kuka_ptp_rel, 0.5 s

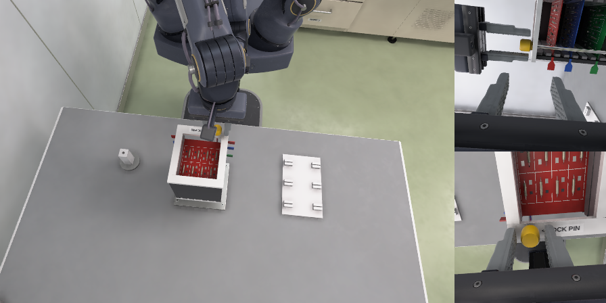R joints -47 47 -28 74 2 71 25, 501 17 1096, 1 0 -100, 0 -100 0, 34. L joints -79 64 -24 144 -119 82 102, 388 37 1080, 100 0 0, 0 -1 -100, 50. Torso joints 590. Base. Camera 795 41 1665, -39 1 -92, -9 99 4

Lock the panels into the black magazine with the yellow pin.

R: PTP_REL {A1 -0.72, A2 -3.98, A3 -0.55, A4 -2.04, A5 -1.24, A6 5.82, A7 -0.33}
R: GRIP(53.5)
